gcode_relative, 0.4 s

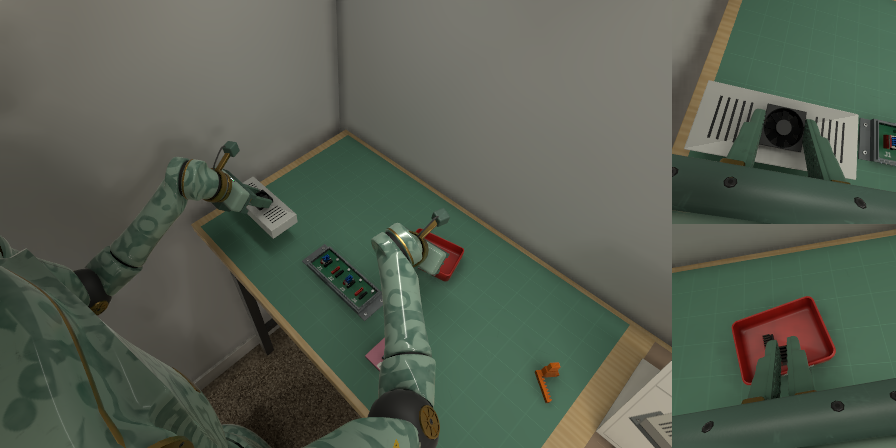R 659 -161 76, 69 -6 -72, -7 -100 1, 9. L 530 225 105, 65 -12 -75, -16 -99 1, 39. Base. Camera 126 -344 832, 48 40 -78, 61 -79 -3

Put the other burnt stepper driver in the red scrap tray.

T1 G91 G1 X27.7 Y-14.2 Z-0.7 A0.3 B-0.9 C1.3 S0.0
T2 G91 G1 X0.0 Y0.0 Z0.0 A0.0 B0.0 C0.0 S29.0
